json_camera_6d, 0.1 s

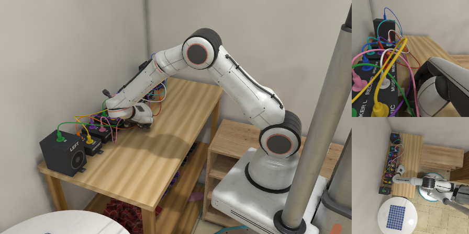R -199 35 1368, -28 55 79, 76 -37 53, 0, tips 25 55 154, 26 78 156, 9 62 104, -14 57 93, -30 56 84. Base. Camera 1620, 1 -84 -55
{"arm": {"position": [-0.199, 0.035, 1.368], "rotation": [-0.582, -0.751, 0.311, 0.762, -0.371, 0.532], "gripper": 0.000, "thumb": [0.025, 0.055, 0.154], "index": [0.026, 0.078, 0.156], "middle": [0.009, 0.062, 0.104], "ring": [-0.014, 0.057, 0.093], "little": [-0.030, 0.056, 0.084]}, "base": [0.000, 0.000, 0.000]}

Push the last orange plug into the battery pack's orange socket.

{"arm": {"position": [-0.198, 0.036, 1.368], "rotation": [-0.583, -0.751, 0.310, 0.761, -0.371, 0.532], "gripper": 0.000, "thumb": [0.025, 0.053, 0.155], "index": [0.025, 0.080, 0.156], "middle": [0.009, 0.062, 0.105], "ring": [-0.014, 0.057, 0.094], "little": [-0.029, 0.056, 0.084]}, "base": [0.000, 0.000, 0.000]}
